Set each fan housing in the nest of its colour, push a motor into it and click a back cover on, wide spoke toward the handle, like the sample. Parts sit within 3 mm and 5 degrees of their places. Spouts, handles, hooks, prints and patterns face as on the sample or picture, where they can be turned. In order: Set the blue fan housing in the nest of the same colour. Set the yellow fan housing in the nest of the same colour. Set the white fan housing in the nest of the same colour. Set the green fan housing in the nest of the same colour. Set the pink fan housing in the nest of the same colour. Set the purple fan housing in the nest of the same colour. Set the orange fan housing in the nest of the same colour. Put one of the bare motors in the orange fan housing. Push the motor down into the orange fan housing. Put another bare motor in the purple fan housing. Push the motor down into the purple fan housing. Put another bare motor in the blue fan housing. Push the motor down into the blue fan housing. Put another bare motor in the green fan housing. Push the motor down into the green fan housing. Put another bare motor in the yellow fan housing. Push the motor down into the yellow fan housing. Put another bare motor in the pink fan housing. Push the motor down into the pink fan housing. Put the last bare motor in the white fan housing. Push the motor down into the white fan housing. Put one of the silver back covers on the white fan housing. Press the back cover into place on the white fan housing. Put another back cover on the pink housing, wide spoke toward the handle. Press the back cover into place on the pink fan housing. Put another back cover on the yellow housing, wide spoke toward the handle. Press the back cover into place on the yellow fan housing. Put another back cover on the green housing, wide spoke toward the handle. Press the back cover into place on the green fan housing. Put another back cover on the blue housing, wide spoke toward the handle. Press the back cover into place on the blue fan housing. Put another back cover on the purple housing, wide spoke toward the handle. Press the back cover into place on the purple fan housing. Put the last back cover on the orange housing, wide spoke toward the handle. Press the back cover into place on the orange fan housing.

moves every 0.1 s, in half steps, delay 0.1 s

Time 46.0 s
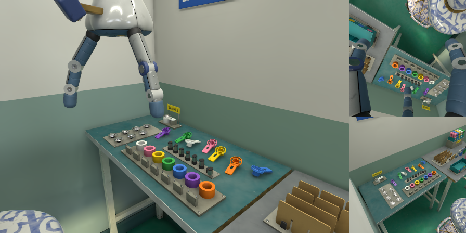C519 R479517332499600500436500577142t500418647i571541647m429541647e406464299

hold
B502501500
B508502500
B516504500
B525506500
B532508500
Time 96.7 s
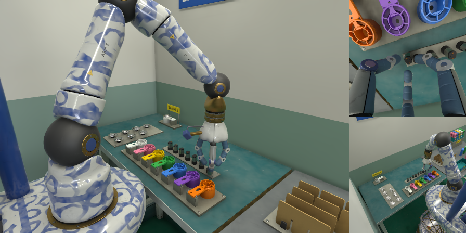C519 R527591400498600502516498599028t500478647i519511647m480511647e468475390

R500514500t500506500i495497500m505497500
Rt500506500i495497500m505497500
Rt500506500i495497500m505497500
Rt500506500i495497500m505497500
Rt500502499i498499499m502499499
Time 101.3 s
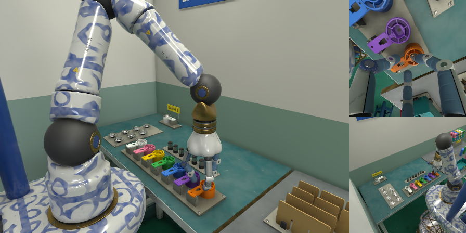C519 R517587374500600501593501462036t500474647i522513647m477513647e457472390

R496524495499500502500
R498528499i500501500
R496530499
R494528498i501503504
Ri502503506
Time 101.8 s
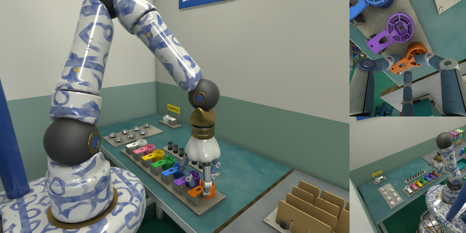C519 R517590374501600502593499462037t500473647i522511641m476514647e459472390

Ri503504508
Ri503505509
R492518497
R492498497i504506510
R495480504i505506510e485502514
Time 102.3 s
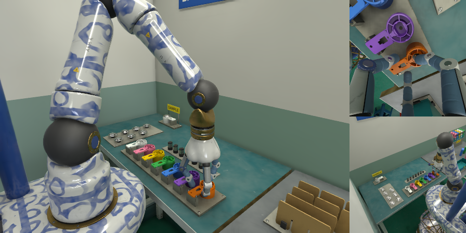C519 R516589374502600502593499462037t500473647i522511643m476514647e458471388

R502476538496496505500i505506507e480506527
R509478579498492503500i502502502e479512539
R514486602498488503500i497497497e482518544
R515494608499486502500i496496495e488524546
R515500608500486500500
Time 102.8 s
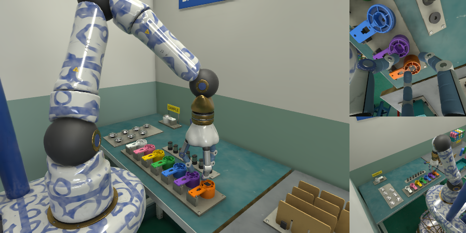C519 R518585390499600500595501468039t500473647i524515650m476514647e453475397

R515504605500486500500
R514510592500488500500
R510512572502490501500
R506508539
hold
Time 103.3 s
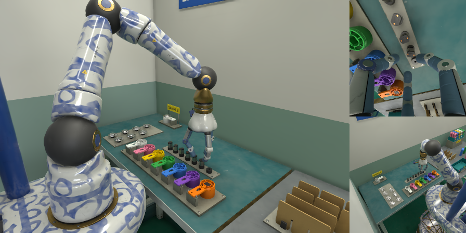C519 R521587413498600498598502479038t500473647i523513647m476514647e453481407

R500500503
hold
R500504500t500503500i497498500m504498500
R501518498501500498500t500506500i495497500m506497500
R503534500502502497500i495497500
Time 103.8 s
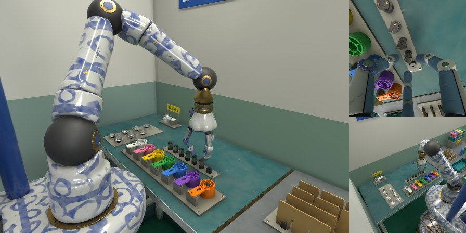C519 R521588413498600499598502479034t500475647i522513647m478513647e454481407

R503530500t500506500i495497500m506497500
R501516498t500505500i495497500m506497500
Rt500506500i495497500m506496500
Rt500506500i494497499m506496499
Rt500506500i494497499m506496499
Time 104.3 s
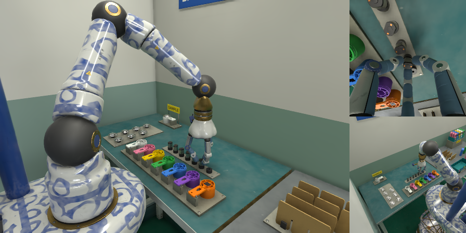C519 R521593413499600500598501478016t500484647i514508647m487508648e456483409

Rt500502499i497498498m504498498
R500498500t500505497i493495496m508495496
R500494500t500507495i490493493m511493493
R500474500i490495495m510494494
R498456496500504500500e481486489
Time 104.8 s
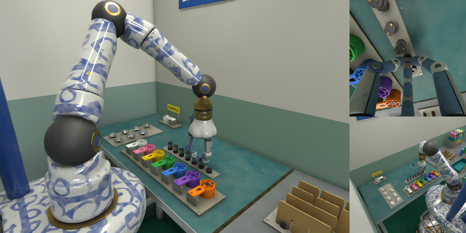C519 R521592413500600500597501478013t500485646i513507646m488507647e455482407

R491450478500528500500e472484484
R482456457500554500500t500507497e467484481
R475470442500572500500e466488485
R473484435500580503500e470496498
R473494435499582502500
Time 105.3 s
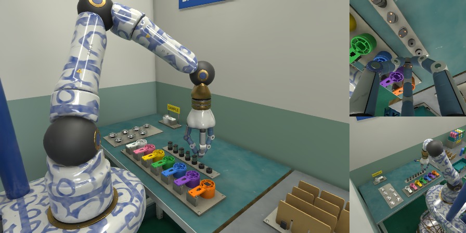C519 R517581404500600501581501441013t500485646i513507647m488507647e446478404

R475500437499580502500
R477508446500570500500
R483512455500554500500
R491508476497530500500
hold
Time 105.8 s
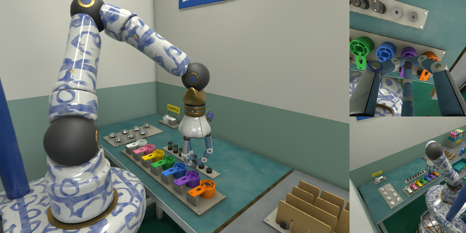C519 R512582390499600502532502405013t500485646i513507647m488507647e443480406

R500500500
hold
R500502500500500500500
R500512500499504502500
R501520498497508500500
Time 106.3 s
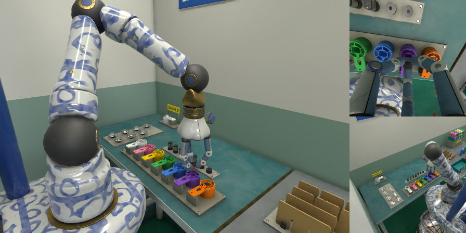C519 R511583389499600500529501404013t500485646i513507647m488507647e444481407

R501524498
R500522500
R500516500
R500510500
hold
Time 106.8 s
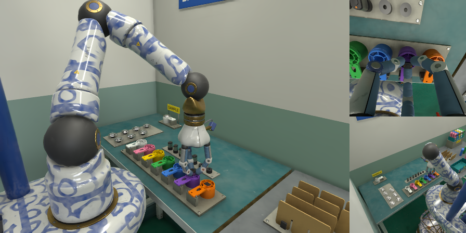C519 R512588389499600499526499404013t500485646i513507647m488507647e446482409

hold
R500502500t500505498i493497497m507496497
Rt500502499i497499499m502499499
Rt500499500i501500500m499500500
R500500500t500499500i501501500m499501500
R500498500t500498500i502501500m499501500
R502494501t500498500i502501500m498501500
R510492510t500494500i505503500m494503500
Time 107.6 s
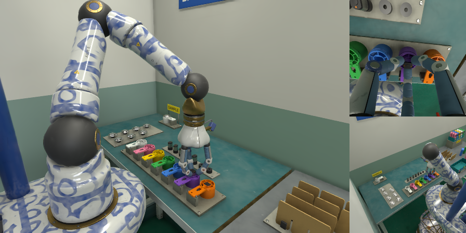C519 R512588389499600499526500404017t500483647i515508647m486508647e446482409

R519494519502502501500t500490500i508505500m490506500
R522500521t500492500m492505500
R520506517503500500500t500496500
R510516510
R503524502
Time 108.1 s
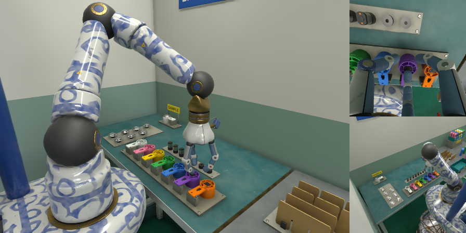C519 R516588394499600501526501403037t500473647i523513647m477513647e450484411

R502526501e513512512
R503530502
Rm497502504
R504524505m497503506
Rm496503508
